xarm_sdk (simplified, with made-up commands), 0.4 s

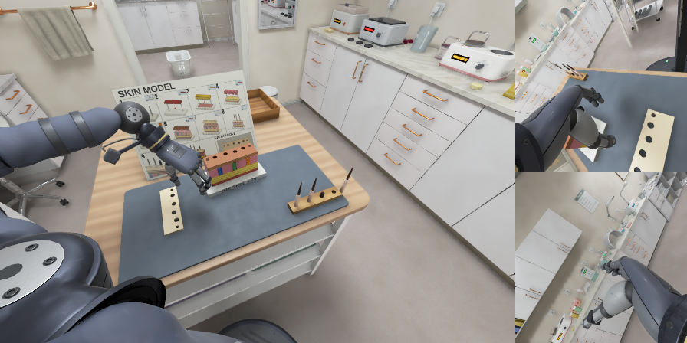R 375 -474 523, 98 -20 0, -20 -97 -11, 96, tips 15 -12 123, 21 106 124, 4 106 125, -13 107 122, -28 104 102. L 371 361 115, 1 0 -100, -15 99 0, 69, tips 15 -5 125, 24 -88 125, 6 -89 126, -10 -40 66, -21 -39 59. Base. Head 25 47. Camera 122 34 558, 62 29 -73, 42 -91 0
right.set_servo_cartesian([374.6, -474.2, 523.2, -88.9, -83.5, -102.5])
right.set_gripper_position(850)
right.move_thumb(14.9, -12.0, 123.1)
right.move_index(21.1, 105.7, 124.2)
right.move_middle(3.9, 106.3, 125.3)
right.move_ring(-12.5, 106.7, 121.6)
right.move_little(-28.1, 104.4, 102.2)
left.set_servo_cartesian([371.0, 360.5, 114.8, 179.9, 0.3, -171.4])
left.set_gripper_position(610)
left.move_thumb(15.0, -4.7, 124.6)
left.move_index(23.9, -88.3, 125.4)
left.move_middle(6.3, -88.7, 125.5)
left.move_ring(-9.8, -40.1, 66.0)
left.move_little(-21.5, -38.8, 59.4)
base.move(0.0, 0.0, 0.0)
head.move(24.7, 46.6)

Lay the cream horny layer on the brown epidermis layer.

right.set_servo_cartesian([374.9, -474.2, 523.1, -89.1, -83.5, -102.3])
left.set_servo_cartesian([344.7, 389.8, 94.9, 179.9, 0.0, -154.8])
left.set_gripper_position(613)
left.move_thumb(15.1, -4.4, 124.6)
left.move_index(23.8, -88.1, 125.4)
left.move_middle(6.2, -88.5, 125.5)
left.move_ring(-9.9, -40.0, 66.0)
left.move_little(-21.3, -38.8, 59.5)
head.move(24.5, 46.6)
